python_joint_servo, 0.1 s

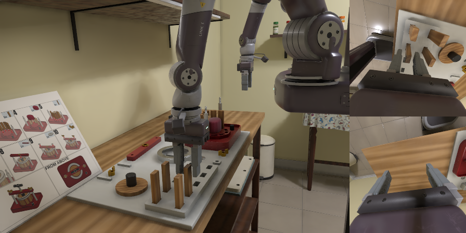R joints 43 23 21 108 0 28 -43, 323 -432 1029, 0 0 -100, 0 100 0, 94. L joints 38 24 40 103 -1 13 -126, 314 385 943, 1 1 -100, 100 2 1, 32. Torso joints 815. Base. Camera 80 936 1222, 42 -88 -24, -91 -42 -5
right.servo_j([0.749, 0.407, 0.358, 1.880, -0.001, 0.497, -0.748])
right.gripper.move(0.094)
left.servo_j([0.658, 0.415, 0.699, 1.796, -0.011, 0.219, -2.199])
left.gripper.move(0.032)
torso.move(0.815)
base.move(0.000, 0.000, 0.000)

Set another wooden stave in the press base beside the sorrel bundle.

right.servo_j([0.749, 0.408, 0.358, 1.879, -0.001, 0.498, -0.748])
left.servo_j([0.655, 0.414, 0.699, 1.796, -0.015, 0.221, -2.192])
left.gripper.move(0.000)
base.move(0.000, 0.000, -0.001)
